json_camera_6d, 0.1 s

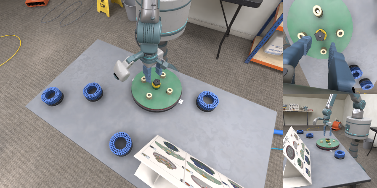R 36 -73 706, 4 55 84, -79 53 -31, 52. Base. Camera 694, -5 -51 -86
{"arm": {"position": [0.036, -0.073, 0.706], "rotation": [0.615, 0.646, -0.452, -0.787, 0.531, -0.314], "gripper": 0.052}, "base": [0.000, 0.000, 0.000]}

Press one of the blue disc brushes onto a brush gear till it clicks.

{"arm": {"position": [-0.010, -0.077, 0.704], "rotation": [0.799, 0.468, -0.377, -0.601, 0.637, -0.483], "gripper": 0.052}, "base": [0.000, 0.000, 0.000]}
